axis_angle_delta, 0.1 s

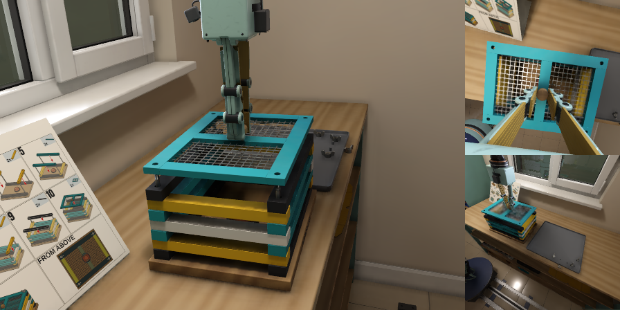R 640 -103 234, 0 0 -100, 53 -85 0, 30. Base. Camera 31 433 492, 71 -60 -37, -66 -75 -5

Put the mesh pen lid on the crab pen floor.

position: 0.0 0.0 -0.4; rotation: -0.92 0.40 0.00 0.4; gripper: 1.2
